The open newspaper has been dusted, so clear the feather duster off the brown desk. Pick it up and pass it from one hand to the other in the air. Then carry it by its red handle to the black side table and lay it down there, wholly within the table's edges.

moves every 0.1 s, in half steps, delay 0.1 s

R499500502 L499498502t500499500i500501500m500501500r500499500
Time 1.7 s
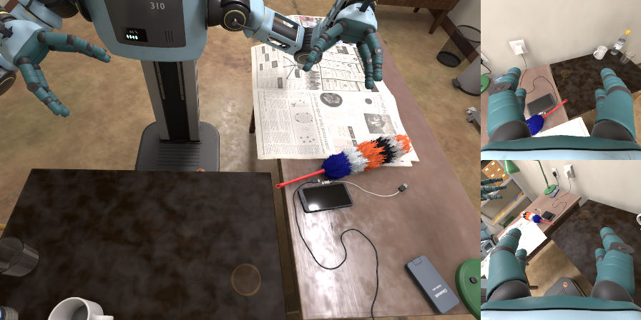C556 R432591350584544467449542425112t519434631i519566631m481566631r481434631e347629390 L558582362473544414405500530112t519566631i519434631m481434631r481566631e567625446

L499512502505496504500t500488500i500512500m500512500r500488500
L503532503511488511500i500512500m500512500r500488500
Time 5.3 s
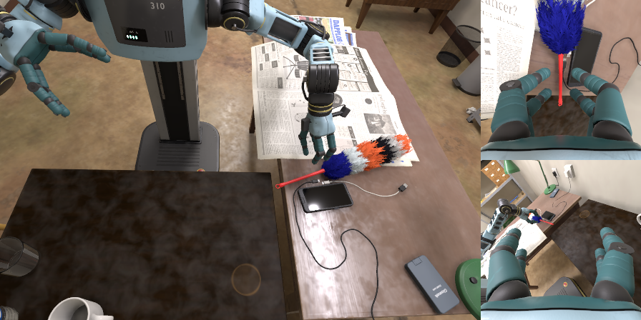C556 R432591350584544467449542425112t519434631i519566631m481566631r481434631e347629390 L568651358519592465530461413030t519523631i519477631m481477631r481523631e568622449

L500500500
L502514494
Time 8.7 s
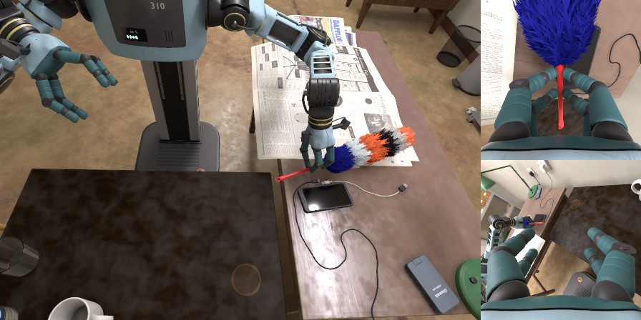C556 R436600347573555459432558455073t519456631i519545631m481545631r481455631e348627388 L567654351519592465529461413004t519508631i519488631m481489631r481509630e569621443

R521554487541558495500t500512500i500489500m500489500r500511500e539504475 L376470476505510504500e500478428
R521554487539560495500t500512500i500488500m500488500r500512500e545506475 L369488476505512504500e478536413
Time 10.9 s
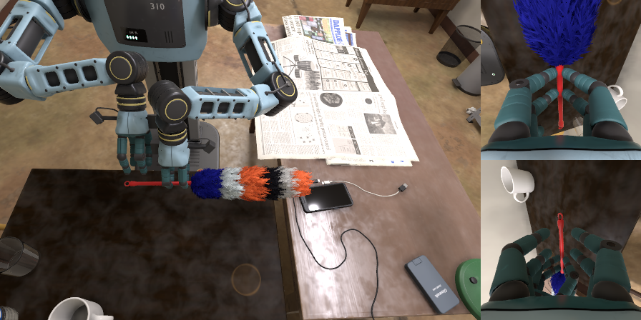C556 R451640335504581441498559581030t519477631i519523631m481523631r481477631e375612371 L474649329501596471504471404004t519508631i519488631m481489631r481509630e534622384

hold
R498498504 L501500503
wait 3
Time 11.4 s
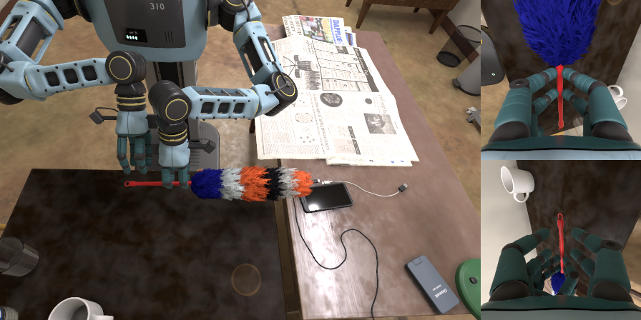C556 R451640335504581441498559581030t519477631i519523631m481523631r481477631e375612371 L475649329501596471504471404004t519508631i519488631m481489631r481509630e534622384

R504514491
R508528480499498502500
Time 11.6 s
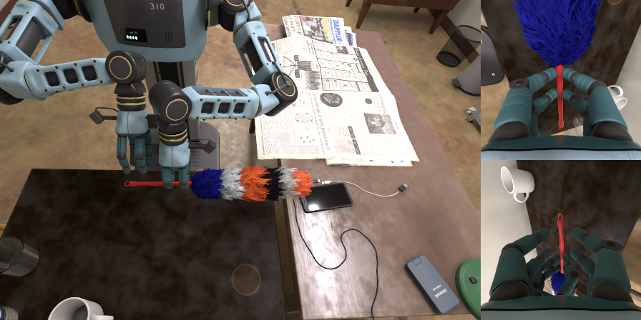C556 R451640335504581441498559581030t519477631i519523631m481523631r481477631e375612371 L475649329501596471504471404004t519508631i519488631m481489631r481509630e534622385

R512542472498498504500
R514544471498498504500t500505500i500495500m500495500r500505500
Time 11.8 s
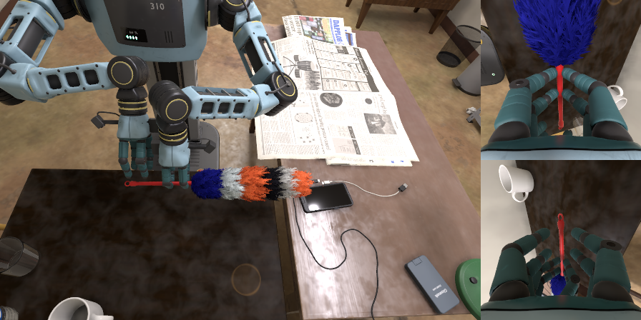C556 R452643333503581441497559581030t519477631i519523631m481523631r481477631e375613371 L475649329501596471504471404004t519508631i519488631m481489631r481509630e534622385

R512538477
R509524484t500505500i500495500m500495500r500505500
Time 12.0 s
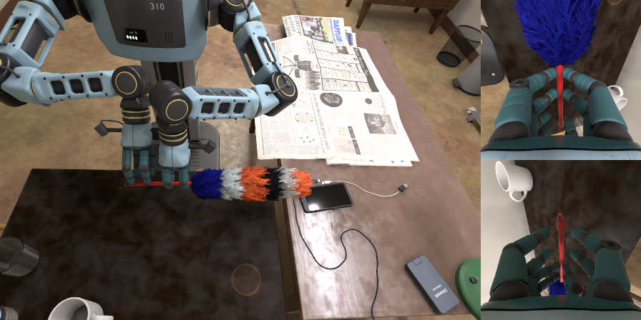C556 R453647330502581441496559581025t519479631i519521631m481521631r481479631e376614371 L475649329501596471504471404004t519508631i519488631m481489631r481509630e534622385

R503512493t500505500i500495500m500495500r500505500
Rt500505500i500495500m500495500r500505500
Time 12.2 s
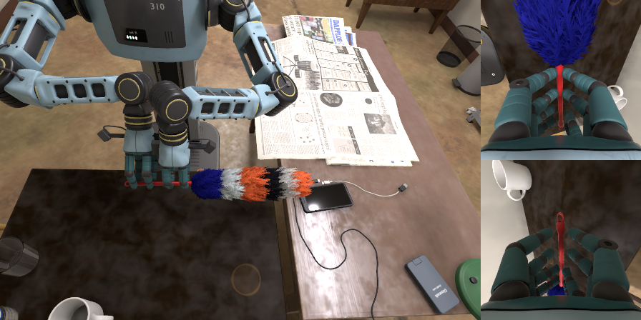C556 R454649329502581441495559581020t519482631i519518631m481518631r481482631e378614371 L475649329501596471504471404004t519508631i519488631m481489631r481509630e534622384

Rt500505500i500495500m500495500r500505500
Rt500505500i500495500m500495500r500505500
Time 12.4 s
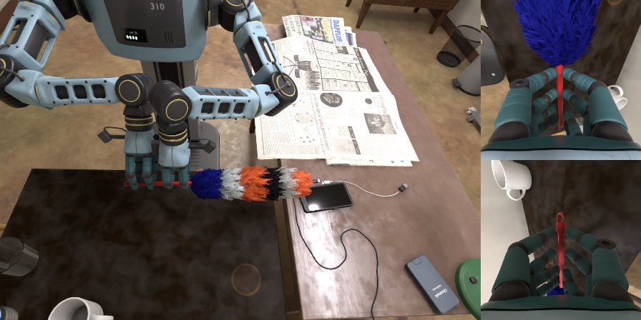C556 R454649328503581441495559581013t519485631i519515631m481515631r481485631e378615371 L475649329501596471504471404004t519508631i519488631m481489631r481509630e534622385

Rt500505500i500495500m500495500r500505500
Rt500505500i500495500m500495500r500505500
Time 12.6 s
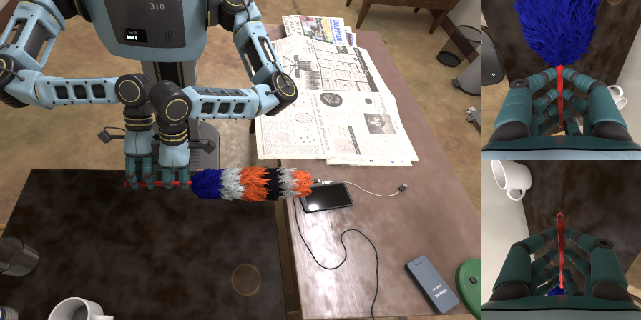C556 R454649328503581441495559581008t519488631i519513631m481513631r481488631e378615371 L475649329501596471504471404004t519508631i519488631m481489631r481509630e534622385

Rt500500499i500499500m500500499r500505500
Rt500503498i500495498m500495498r500504498
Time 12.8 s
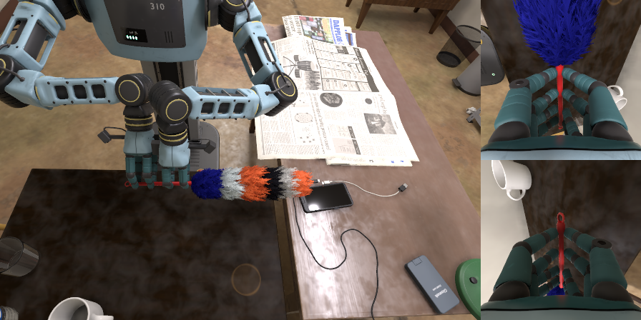C556 R454649328503581441495559581006t519489632i519512632m481512632r481489632e378615371 L475649329501596471504471404004t519508631i519488631m481489631r481509630e534622385

Rt500507497i500490495m500489495r500509496
Rt500510496i500485493m500485493r500513493
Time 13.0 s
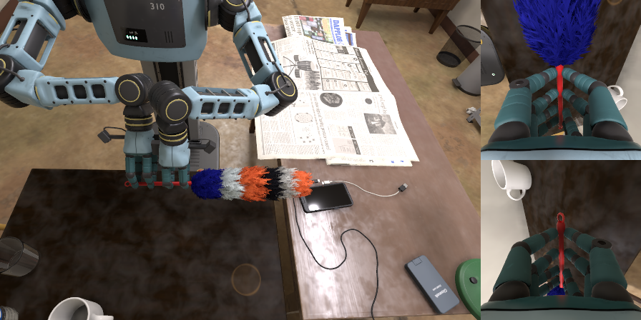C556 R454649328503581441495559581006t519489631i519512632m481512631r481490632e378615371 L475649329501596471504471404004t519508631i519488631m481489631r481509630e534622385

Ri500486494m500486494
Ri500487494r500512494
hold
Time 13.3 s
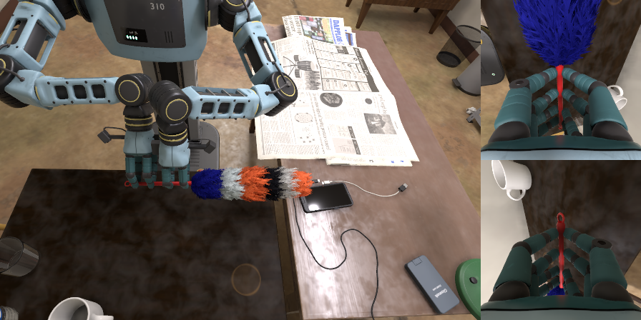C556 R454649328503581441495559581004t519490631i519511631m481511631r481490631e378615371 L475649329501596471504471404004t519508631i519488631m481489631r481509630e534622385

Rt500508497
Rt500510496i500485493m500484493r500514493 Lt500495498i500509496m500507497r500493497
R497500501i500484493r500515493 L497500501t500501500i500501500m500499500r500499500
R496500500 L495500502t500502500i500498500m500498500r500502500
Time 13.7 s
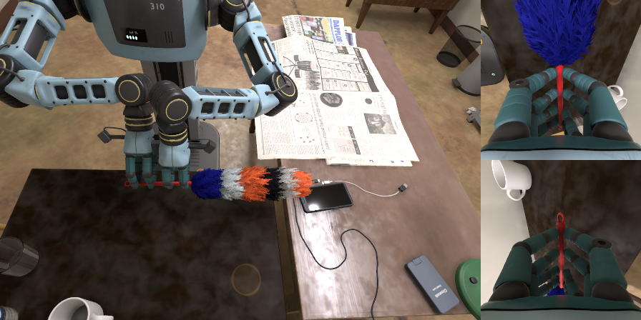C556 R454649328503581441495559581004t519490631i519511631m481511631r481490631e378615371 L475649329501596471504471404005t519509631i519488631m481489631r481509630e534622385

Ri500484492 Lt500504500i500496500m500496500r500504500
R495498502 L495494502t500512500i500490500m500490500r500511500
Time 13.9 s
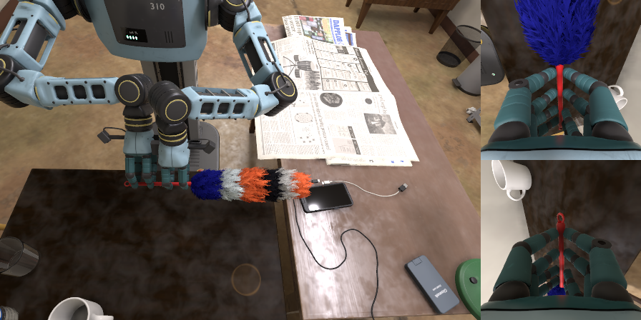C556 R454649328502581441495559581004t519490631i519511631m481511631r481491631e377615371 L474649329501596471504471404008t519510632i519486632m481487631r481511631e534622384

R495498502m500483492 L498488506t500522499i500479499m500479500r500523500e503488497
R490500502 L498470510t500531499i500470499m500469500r500532500e509470493
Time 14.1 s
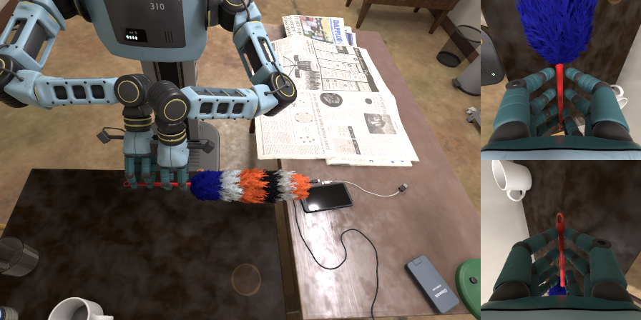C556 R453649328502581441495559581004t519490631i519510631m481511631r481491631e377615371 L474649329501596471504471404020t519517632i519481632m481482631r481516631e534622384

R483506499 L499448517t500527499i500474499m500473500r500528500e516450492
R462518497505500498500 L506426526t500517500e524426490
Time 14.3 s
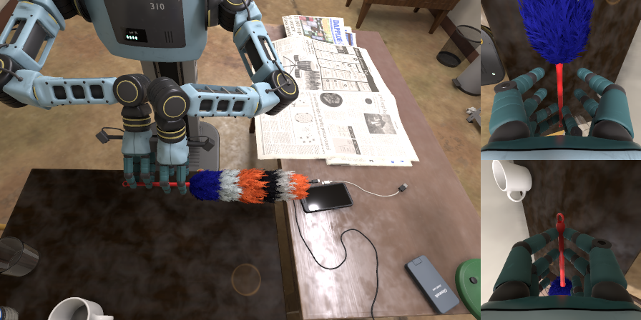C556 R453650328502581441495559581004t519490631i519510631m481511631r481491631e377615371 L474646330501596471504471404057t519537631i519464631m481464632r481535631e534620384

R434536492510500496500 L517408533498500499500e538410498
R408550487516502494500 L536406539496500500500i500497500e555404514
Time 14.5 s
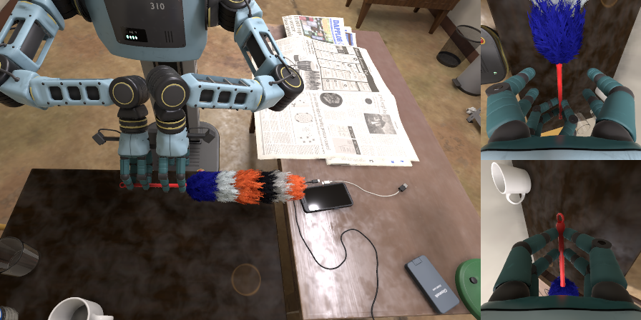C556 R450651328503581442495558581004t519490631i519510631m481511631r481491631e374615371 L474640332501596470504470405077t519547631i519454631m481454631r481546631e536615383

R390560484518504492500 L557414541494500500500m500499500e570414534
R381566483520504493500 L578428541491500501500
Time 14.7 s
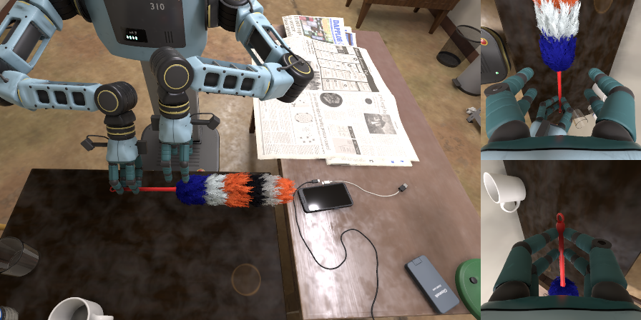C556 R442656326504584446497554584004t519490631i519510631m481511631r481491631e368617373 L477632334501595469503468405080t519548631i519452631m481452631r481547631e540607383

R380568480523504492500 L594444539489500500500
R388574482520504493500 L604458537487500499500
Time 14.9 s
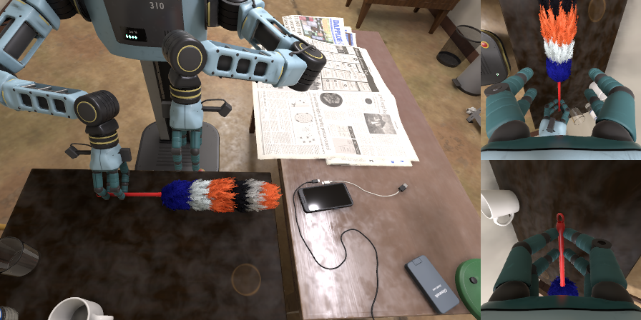C556 R432662325505587451499549587004t519490631i519510631m481511631r481491631e360618377 L484626338501594466504466406080t519548631i519452631m481452631r481548631e546601387

R398582484518504494500 L608464537487500499500
R420584488512504496500 L601470534489500500500
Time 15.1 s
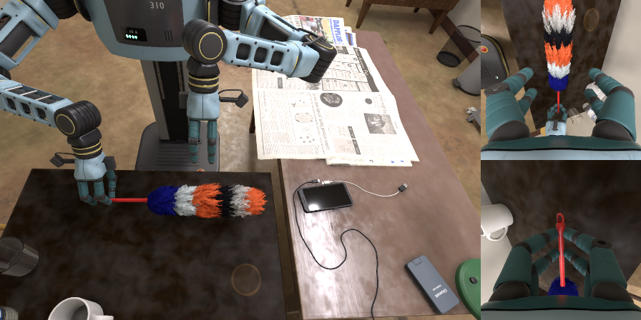C556 R423668323506590456500544590004t519490631i519510631m481511631r481491631e353619381 L492623341501592462503462408080t519548631i519452631m481452631r481548631e553599393

R446578495 L583474528492500499500
R470564498 L559482520
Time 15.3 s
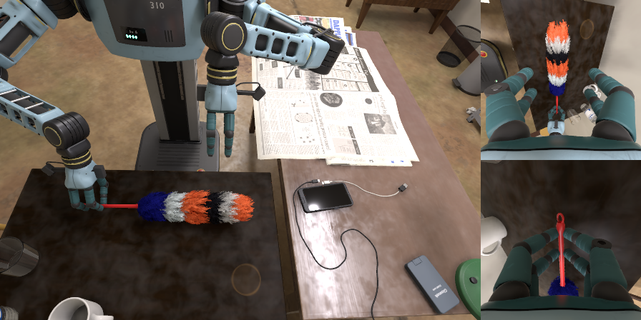C556 R416675322506591460502540592004t519490631i519510631m481511631r481491631e349621384 L501620343501591459504459409080t519548631i519452631m481452631r481548631e560599401

R487546501 L532490511
R495526502
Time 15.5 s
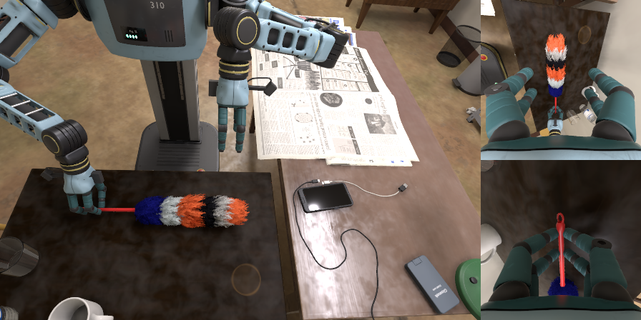C556 R414680322506592460502540592004t519490631i519510631m481511631r481491631e348623386 L505619345501590457503457410080t519548631i519452631m481452631r481548631e563598407

R497512501
L501500503
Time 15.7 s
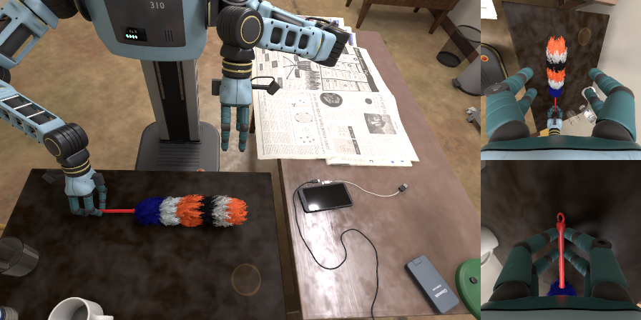C556 R414683322506592460502540592004t519490631i519510631m481511631r481490631e348624386 L506619345501591458503458410080t519548631i519452631m481452631r481548631e564598408

hold
hold
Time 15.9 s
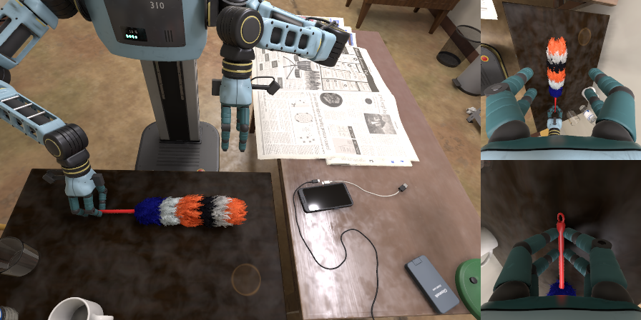C556 R414683321506591460502540592004t519490631i519510631m481511631r481490631e348624386 L506619345501591458503458409080t519548631i519452631m481452631r481548631e564598408

hold
R499498502t500505498i500492497m500492497r500508497
R499496502t500501500i500501500m500499500r500499500
Rt500498500i500502500m500502500r500498500
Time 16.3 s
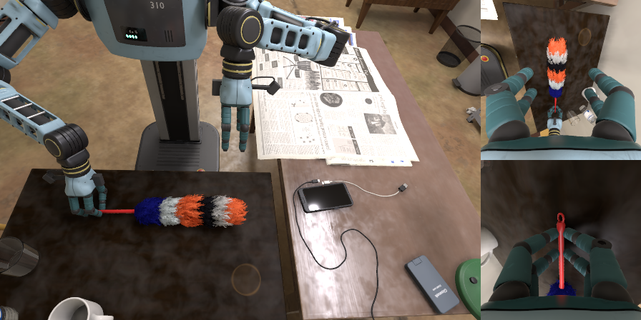C556 R414683321506591460502540592004t519490631i519511631m481511631r481490631e348624386 L507619345502591458503458409080t519548631i519452631m481452631r481548631e564598408

R499494502t500496500i500504500m500504500r500496500
R500486506t500489500i500510500m500510500r500489500
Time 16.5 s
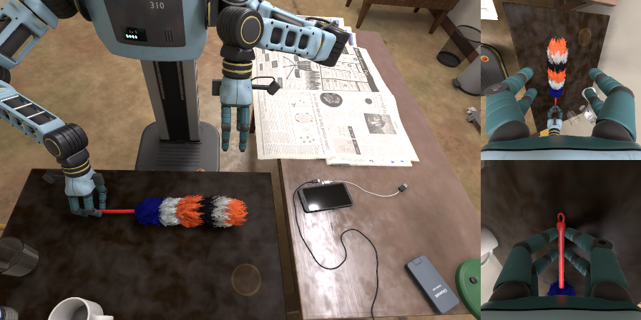C556 R414683322506591460502540592007t519489631i519513631m481512631r481489631e347624386 L506619345502591458503458409080t519548631i519452631m481452631r481548631e564598408

R498474510t500477500i500521500m500523500r500478500
R495450522t500472500i500528500m500528500r500471500
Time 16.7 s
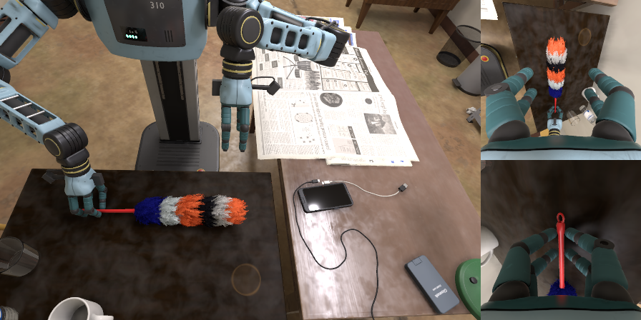C556 R414682322506592460502540592014t519485631i519515631m481515631r481485631e347623386 L506619345502591458503458409080t519548631i519452631m481452631r481548631e564598408

R491424533i500522500r500478500
R484402543
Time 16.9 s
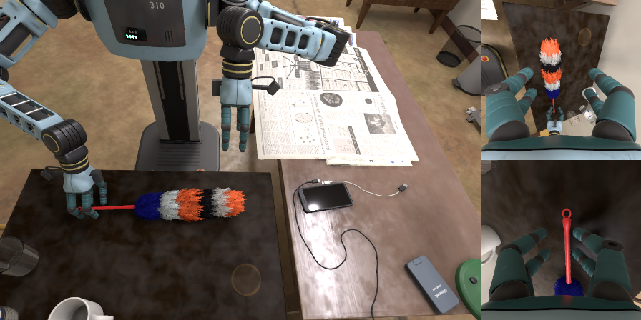C556 R414679323506591460502540592046t519468631i519530632m481531632r481470632e346622387 L506619345502591458503458409080t519548631i519452631m481452631r481548631e564598408

R476388546
R468382545
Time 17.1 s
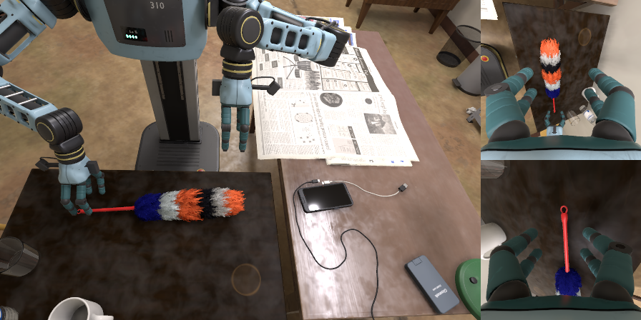C556 R413671326506591460502540591067t519458631i519541632m481541631r481459631e343620388 L506619345502591458503458409080t519548631i519452631m481452631r481548631e564598408

R465384542
R468400534
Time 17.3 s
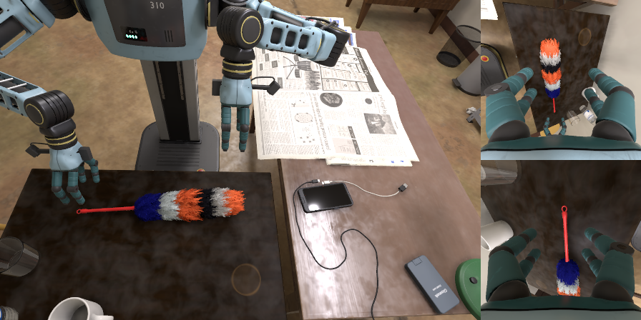C556 R410662330506591459502541591069t519457631i519543631m481543631r481458631e340616389 L506619345501591458503458409080t519548631i519452631m481452631r481548631e564598408

R473422528
R484452517
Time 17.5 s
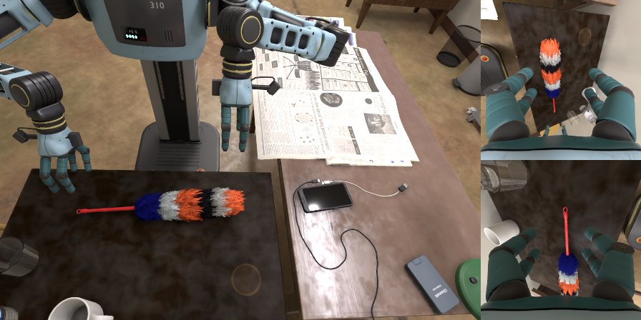C556 R407653333506591459502541591069t519457631i519543631m481543631r481458631e337613391 L506619345502591458503458409080t519548631i519452631m481452631r481548631e564598408

R492476510
hold
